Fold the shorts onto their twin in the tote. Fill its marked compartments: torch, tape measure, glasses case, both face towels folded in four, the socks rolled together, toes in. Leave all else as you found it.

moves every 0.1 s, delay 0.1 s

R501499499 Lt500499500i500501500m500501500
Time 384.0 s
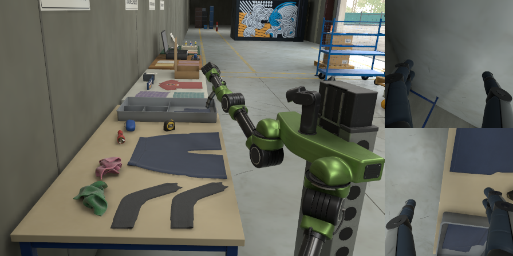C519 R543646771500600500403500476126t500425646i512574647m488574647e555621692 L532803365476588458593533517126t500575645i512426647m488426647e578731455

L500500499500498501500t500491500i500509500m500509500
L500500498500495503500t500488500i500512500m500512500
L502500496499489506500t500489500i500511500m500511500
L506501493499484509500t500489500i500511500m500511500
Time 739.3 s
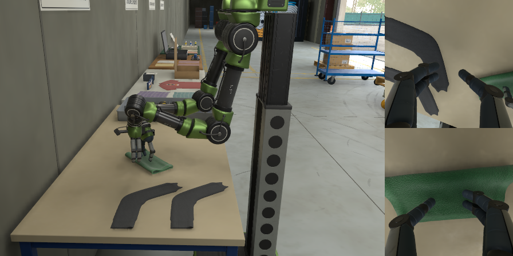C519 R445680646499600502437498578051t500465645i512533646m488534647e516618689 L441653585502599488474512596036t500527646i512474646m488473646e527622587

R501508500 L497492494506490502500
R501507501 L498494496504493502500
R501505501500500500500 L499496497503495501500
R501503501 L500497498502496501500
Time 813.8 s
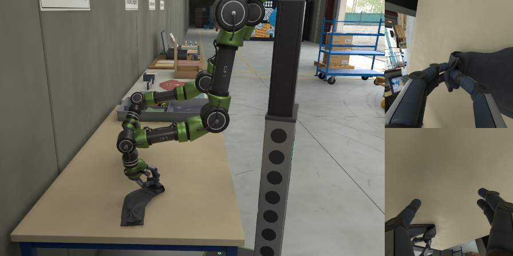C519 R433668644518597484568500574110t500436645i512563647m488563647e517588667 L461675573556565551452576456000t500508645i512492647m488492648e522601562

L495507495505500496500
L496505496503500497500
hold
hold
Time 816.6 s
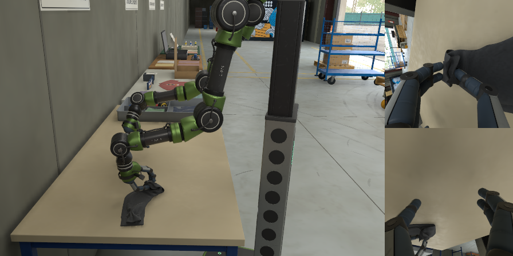C519 R433668644518597484568500574110t500436645i512563647m488563647e517588667 L456676569555566550451575455020t500519646i512481647m488482647e516600560

L493498493494500507500
L496498495494500506500
L498498497
hold
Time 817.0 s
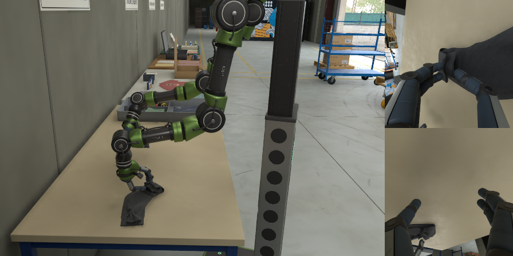C519 R433668644518597484568500574110t500436645i512563647m488563647e517588667 L453676567550573546446568451020t500519646i512481647m488482647e518601561

hold
hold
L501497500498500502500t500506500i500494500m500494500
L502494501496500504500t500511500i500490500m500489500
L503490502494500506500
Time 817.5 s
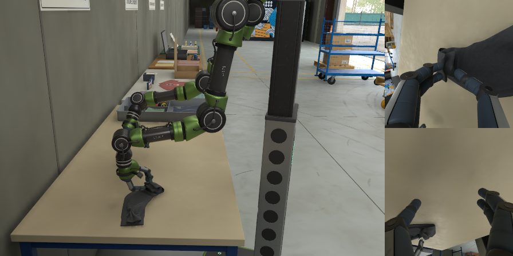C519 R433668644518597484568500574110t500436645i512563647m488563647e517588667 L453675567549575545445567450022t500520646i512480647m488481647e519601561

R502499500 L505487504492500508500
L506486506489500511500
L509488508487500514500
L512491511485500515500
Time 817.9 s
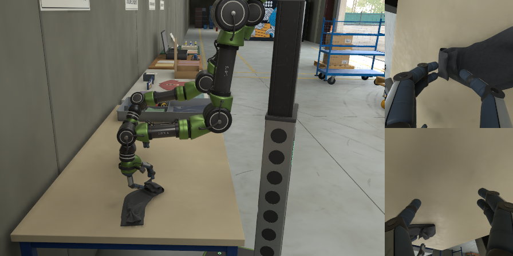C519 R433668644518597484568500574110t500436645i512563647m488563647e517588667 L454672567543582538440557445041t500530646i512472647m488471647e526601562

L515495514485500515500
L517497517485500515500
L519499519486500515500
L520499520486500514500
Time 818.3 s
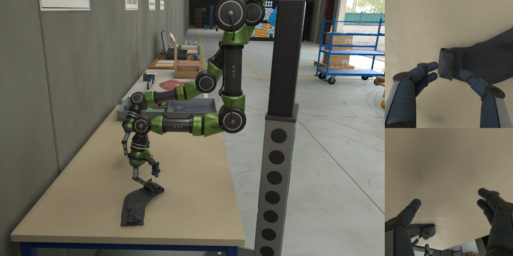C519 R433668644518597484568500574110t500436645i512563647m488563647e517588667 L458670571527593524431536437042t500530646i512472647m488471647e540601562

L520500520486500514500
L518501518486500515500
L515503515486500515500
L512509511487500514500
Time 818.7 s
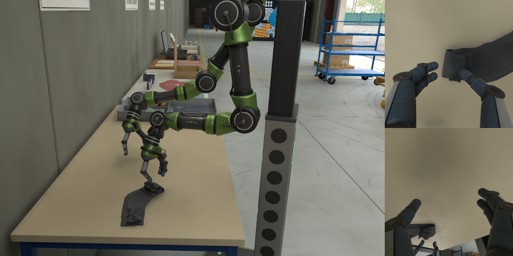C519 R433668644518597484568500574110t500436645i512563647m488563647e517588667 L464670577510599508427513433042t500530646i512472647m488471647e552599556

L509516508489500512500
L506523505491500510500
L504525503493500507500
L502523502
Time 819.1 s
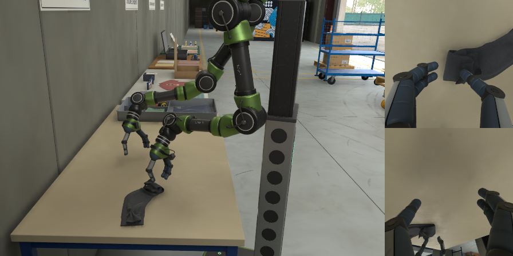C519 R433668644518597484568500574110t500436645i512563647m488563647e517588667 L467675579495600495426493433042t500530646i512472647m488471647e553598549

L502519501498500502500
L501515501
L501511500
L501507500
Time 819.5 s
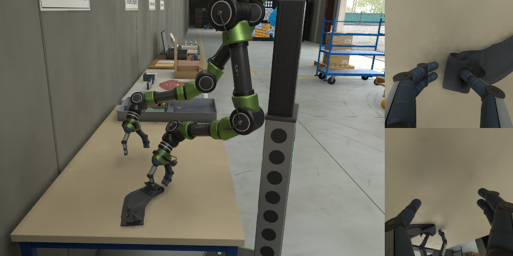C519 R433668644518597484568500574110t500436645i512563647m488563647e517588667 L467682579491599492427488433042t500530646i512472647m488471647e551599549

hold
hold
hold
hold
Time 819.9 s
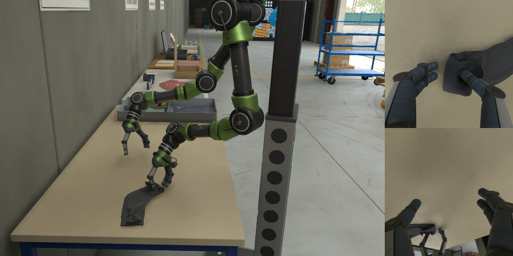C519 R433668644518597484568500574110t500436645i512563647m488563647e517588667 L467683580491599491427487433041t500530645i512472647m488471647e550599549

hold
Lt500501500
hold
Lt500499500i500503500m500502500
L501502499500500500500t500496500i500506500m500505500
L500502498498500502500m500505500
L500502498t500496501i500506500m500505500
L500502498498500502500t500496501i500506500m500505500
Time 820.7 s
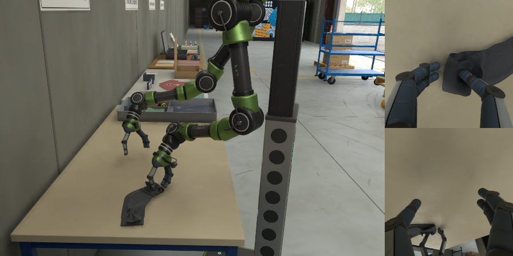C519 R433668644518597484568500574110t500436645i512563647m488563647e517588667 L466683579490599491427486433036t500528645i512476647m488475647e550599549

L499501498498500502500t500496500i500506500m500505500
L499502497498500502500t500495500i500506500m500505500
L499502497498500502500t500495500i500506500m500505500
L499502497498500502500t500495500i500506500m500505500
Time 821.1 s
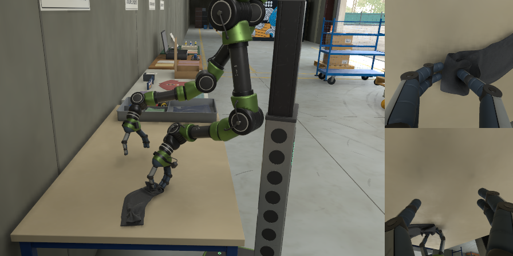C519 R433668644518597484568500574110t500436645i512563647m488563647e517588667 L466683579486598488428482434025t500524645i512483647m488480647e550599549

L499502498498500502500t500495500i500506500m500506500
L499502498497500502500t500495500i500506500m500506500
L499502498496500503500t500495500i500507499m500506499
L499502498496500504500t500495500i500507499m500506499
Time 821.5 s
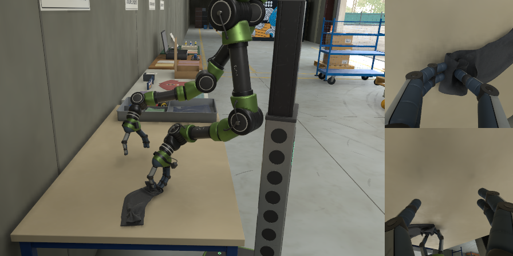C519 R433668644518597484568500574110t500436645i512563647m488563647e517588667 L465683578483597485428478434014t500519645i512489647m488486647e549599549

L499502497495500505500t500501500i500507499m500506500
L500502498495500505500i500506499
L500502498495500504500t500501500i500507499m500505500
Lm500506500
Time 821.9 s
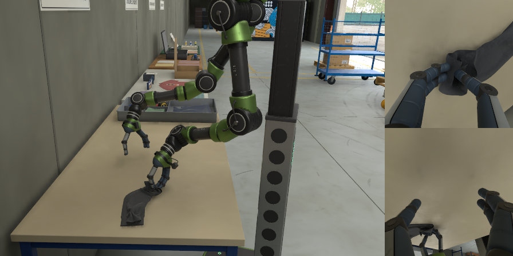C519 R433668644518597484568500574110t500436645i512563647m488563647e517588667 L464683577478595480430470436009t500519646i512495647m488491647e548599549

Lt500499500m500506500
Lt500498499i500502499m500505499
Lt500486495i500511495m500510495
Lt500475489i500518490m500517490
